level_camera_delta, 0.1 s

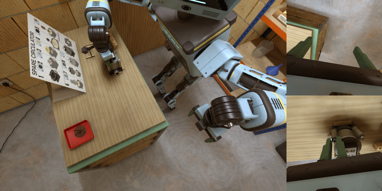R -186 692 517, 0 100 1, -53 -1 85, 14. L 248 606 136, 0 100 0, 46 0 -89, 110. Base. Camera 838, 2 91 41, 100 -3 0

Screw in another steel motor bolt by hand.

R500501498499439500500 L499500500500500500500 B500500500
